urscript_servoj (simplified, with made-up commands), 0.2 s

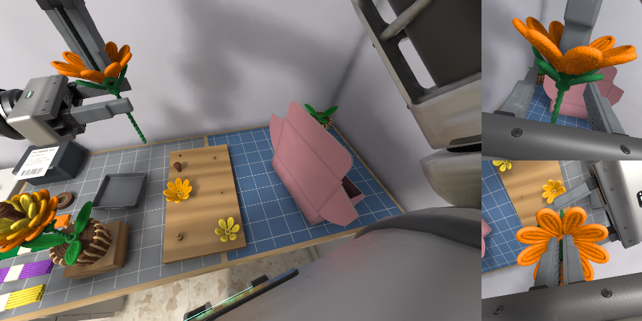R joints 121 -1 -94 65 -60 99 -98, 431 55 1185, 0 0 -100, 26 97 0, 5. L joints 44 44 -38 106 -47 52 -61, 431 48 1135, 1 -100 -2, -100 -1 0, 56. Torso joints 434. Base. Head -22 52. Camera 110 -29 1300, 57 -24 -78, -38 -92 0
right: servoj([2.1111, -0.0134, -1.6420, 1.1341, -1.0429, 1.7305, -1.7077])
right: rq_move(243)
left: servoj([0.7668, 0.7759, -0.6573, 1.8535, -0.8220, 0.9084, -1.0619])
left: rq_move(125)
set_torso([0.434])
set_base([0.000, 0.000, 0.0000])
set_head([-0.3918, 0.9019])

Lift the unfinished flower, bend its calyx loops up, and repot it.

right: rq_move(255)
left: servoj([0.7523, 0.7730, -0.6589, 1.8513, -0.8248, 0.9083, -1.0779])
set_head([-0.3904, 0.9009])
